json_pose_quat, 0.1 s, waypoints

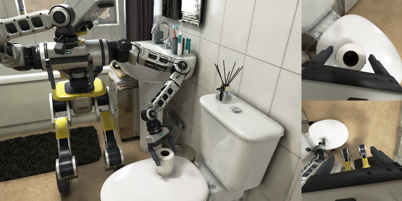R 402 -27 498, 0 0 -100, 0 -100 0, 110. L 393 325 91, 43 25 -87, 49 -87 -1, 110. Camera 1162 -19 784, -85 30 -44, 33 95 0
{"right": {"position": [0.402, -0.027, 0.498], "rotation": [0.000, -1.000, -0.001, 0.000], "gripper": 0.110}, "left": {"position": [0.393, 0.325, 0.091], "rotation": [0.069, -0.934, -0.246, -0.249], "gripper": 0.110}}

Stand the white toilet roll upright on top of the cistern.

{"left": {"position": [0.393, 0.326, 0.073], "rotation": [0.068, -0.934, -0.246, -0.249]}}
